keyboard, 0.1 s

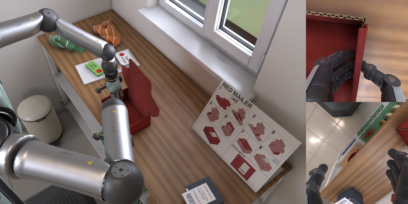R -123 977 558, 2 100 8, 15 -8 99, 118, tips 0 -68 145, 23 67 147, 0 67 147, -23 67 147. L -203 1122 982, 0 100 0, -58 0 82, 4, tips 0 11 143, 23 -10 145, 0 -10 145, -23 -11 146. Base. Camera 1176, 0 76 65, 100 0 0

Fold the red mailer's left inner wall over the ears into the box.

R> s1 x1 L> w1 thumb 0 5 2 index 0 -2 0 middle 0 -3 1 ring 0 -3 1
